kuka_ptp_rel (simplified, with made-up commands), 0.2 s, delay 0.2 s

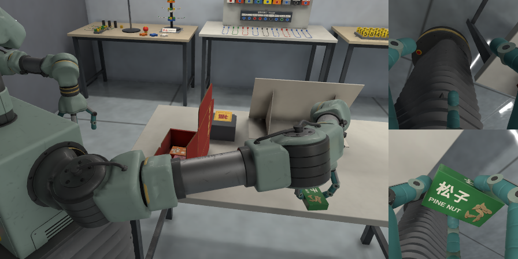R joints 108 56 -121 65 -103 96 -60, 540 -510 895, 0 0 -100, -81 -58 0, 60, tips 0 -38 146, 33 18 146, -33 19 146. L joints 101 60 -94 133 -118 109 28, 357 261 923, 0 0 -100, 98 -17 0, 101, tips 0 58 147, 50 -29 147, -51 -29 146. Torso joints 296. Base. Camera -188 -577 1469, 73 46 -50, 54 -84 1

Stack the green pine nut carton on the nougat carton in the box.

R: PTP_REL {A1 -0.21, A2 -0.04, A3 0.03, A4 -0.42, A5 0.17, A6 -0.06, A7 -0.35}
R: GRIP(45.1)
L: PTP_REL {A1 0.02, A2 -0.32, A3 0.02, A4 -0.04, A5 0.00, A6 0.09, A7 0.23}
L: GRIP(101.1)
SET_base({forward -9.9, left 56.4, turn_left -6.70})
